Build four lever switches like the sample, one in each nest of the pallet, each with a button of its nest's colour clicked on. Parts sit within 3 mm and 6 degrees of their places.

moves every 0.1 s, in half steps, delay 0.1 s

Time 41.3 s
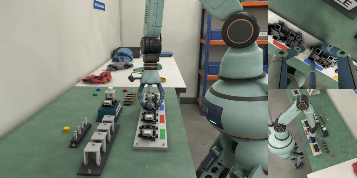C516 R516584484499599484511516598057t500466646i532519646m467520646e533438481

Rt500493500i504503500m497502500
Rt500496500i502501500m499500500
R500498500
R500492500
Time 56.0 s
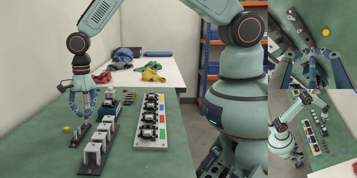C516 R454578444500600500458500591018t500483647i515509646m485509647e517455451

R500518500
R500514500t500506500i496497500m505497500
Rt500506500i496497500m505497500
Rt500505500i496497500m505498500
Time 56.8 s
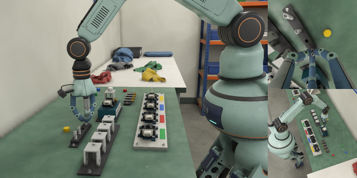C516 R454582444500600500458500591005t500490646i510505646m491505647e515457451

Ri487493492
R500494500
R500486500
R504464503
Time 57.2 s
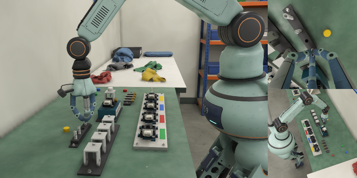C516 R454581444500600500458500591004t500491646i510505646m491505646e515457451

R510442510
R532430526
R551430543
R571444559
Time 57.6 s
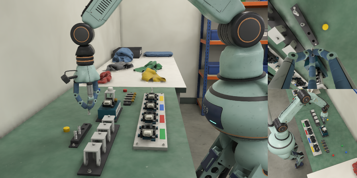C516 R459569448500600500458500591004t500491646i510505646m491505646e521449453

R581458569
R587474572
R589484572
R593490575
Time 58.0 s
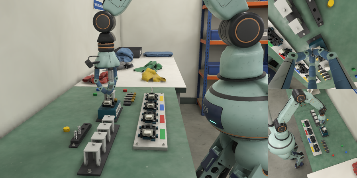C516 R476561463499600499458500591004t500491646i510505646m491505646e534435459

R592494577
R592496577i486494492
R591500575
R589508572
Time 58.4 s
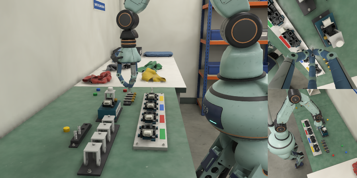C516 R496559479500600499458500591004t500491646i510505646m491505646e545427466

R587520572
R575538562
R559554549
R535556531
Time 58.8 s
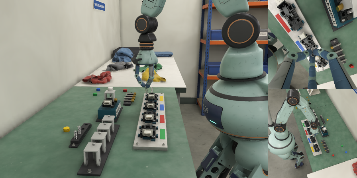C516 R514565494500600499458501591004t500491646i510505646m491505646e549425472

R518550515
R507534505
R502518502
R500506500
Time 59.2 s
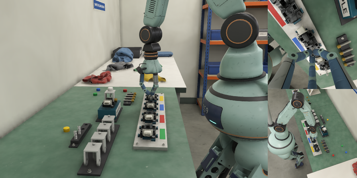C516 R517574497500600500458501591004t500491646i510505646m491505646e543431478

hold
hold
hold
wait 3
R500504498504500501500
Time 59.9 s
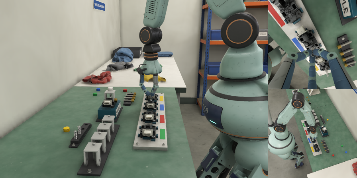C516 R517575497500600500458500591004t500491646i510505646m491505646e542431479

R501506496
R501508496504500501500
R500506500
R502506500
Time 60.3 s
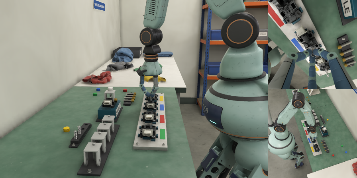C516 R517576496500600503458498591004t500491646i510505646m491505646e541431478

R502506500
R500506500
hold
R500500500
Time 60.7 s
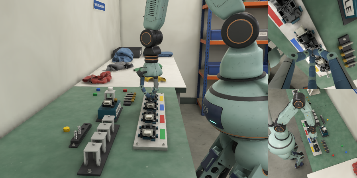C516 R517577497500600503458498591004t500491646i510505646m491505646e540432478

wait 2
R500502500
R500504500t500506497i489496494m511494494
R500504500t500502499i496499498m504498498
Rt500499500i501500500m499501500
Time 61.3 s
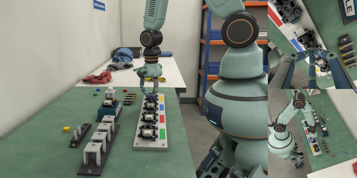C516 R518578497500600503458498591004t500491646i510505646m491505646e540433479

Rt500497500i503501500m497502500
Rt500495500i504502500m496502500
Rt500492500i506504500m494503500
Rt500494500i504503500m496503500
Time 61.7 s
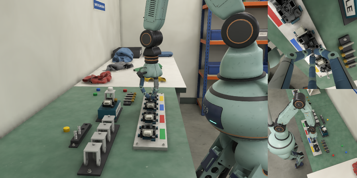C516 R518578497500600503458498591012t500487646i513507646m488507647e540433479

Rm497502500
hold
hold
R500494500
R498486500m501500500
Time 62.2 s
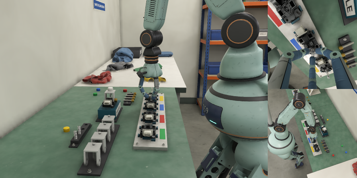C516 R518578497500600503458498591020t500482646i516509646m484509647e540433479

R497464495t500503499i496498498m505497498
R490442488t500499500i501500500m501500500
R471430469t500503499i496497498m505497498
R452432447498500500500t500506497i492495496m508495495
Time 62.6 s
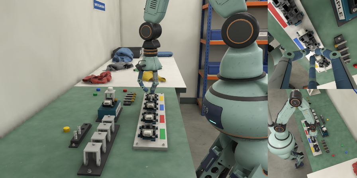C516 R516568495499600503458497591017t500483646i515508645m487508646e546428475

R435446432t500510496i488493494m512493493
R426464422t500497502i504502502m497502502
R419476417t500498502i502502502m498501502
R419486415t500494503i507505504m492505504
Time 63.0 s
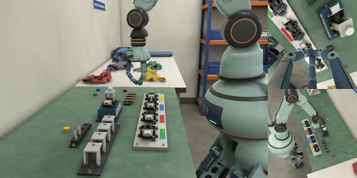C516 R502558479500600502458498591006t500487645i510505643m492505643e551424466

R418492413m495503502
R418498413i503502502
R419502415496500499500
R419504415
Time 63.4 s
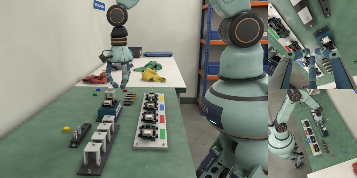C516 R484556460500600502458498591017t500484646i515508646m486508646e543428459

R419510415
R421516415498500502500
R421526415
R423538420
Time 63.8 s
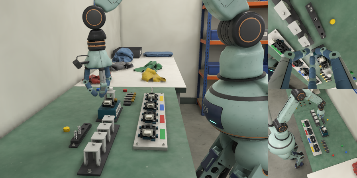C516 R467558441501600501459499591018t500483646i515509647m486508646e532437452

R433552429
R447562444
R465560466
R483552483
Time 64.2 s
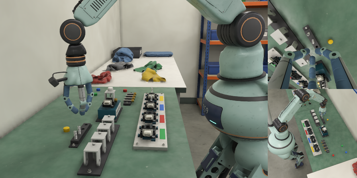C516 R454570427501600501459500591018t500483646i515509647m486508646e521451444

R493532495
R498518500
hold
hold
